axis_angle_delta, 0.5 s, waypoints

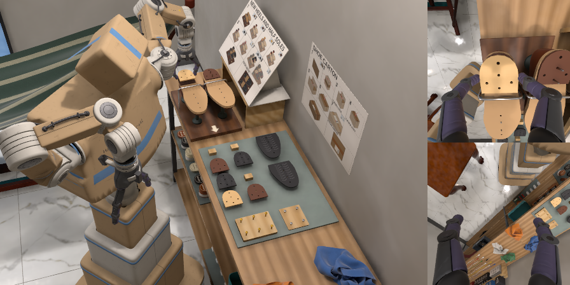R 278 -238 500, 0 0 -100, 0 100 0, 126, tips 0 -74 146, 0 74 147. L -134 659 162, 0 0 -100, 66 75 0, 67, tips 0 43 146, 0 -41 147. Base. Camera 897 -883 1619, -35 61 -72, 86 51 1

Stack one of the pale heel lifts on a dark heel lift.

right position: 0.0 0.0 0.0; thumb: 0.0 0.0 0.0; index: 0.0 0.0 0.0
left position: 0.1 0.0 -1.2; rotation: -0.94 0.34 -0.01 0.1; gripper: 5.2; thumb: 0.0 -0.4 0.0; index: 0.0 0.6 0.0
base: 0.0 0.0 0.0
